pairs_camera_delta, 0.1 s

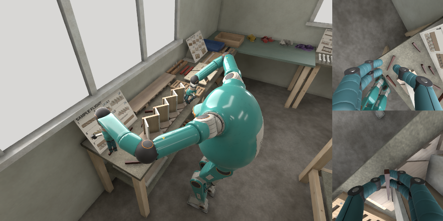R 200 -80 1629, -12 69 71, -93 18 -33, 3, tips 0 -11 145, 12 10 146, -12 9 146. L -294 199 1016, 1 76 64, -38 -59 71, 22, tips 0 20 145, 12 -19 146, -12 -19 146. Base. Camera 1064, -1 -76 -65

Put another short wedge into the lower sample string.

R: position x=-6 y=+0 z=+5 rotation rx=+0.0 ry=-0.4 rz=-0.3 grip=-3 thumb thumb_x=+0 thumb_y=+22 thumb_z=-12 index index_x=+0 index_y=-18 index_z=-9 middle middle_x=+0 middle_y=-18 middle_z=-9 | L: position x=+0 y=+0 z=+0 grip=+1 thumb thumb_x=+0 thumb_y=+0 thumb_z=+0 index index_x=+0 index_y=+0 index_z=+0 middle middle_x=+0 middle_y=+0 middle_z=+0 | base forward=+0 left=+0 turn_left=+0.0
